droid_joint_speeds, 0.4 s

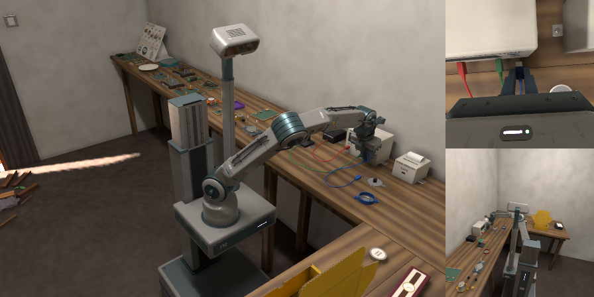R joints -25 39 60 81 -33 58 -3, 324 565 47, 0 35 -94, 100 -3 -1, 15. Torso joints 313. Base. Camera 973 -597 802, -72 49 -50, 58 82 -3

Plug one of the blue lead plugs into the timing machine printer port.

[-0.01, 0.01, -0.01, -0.01, 0.00, 0.00, 0.00, 1.00, 0.000, 0.000, 0.000, 0.000]
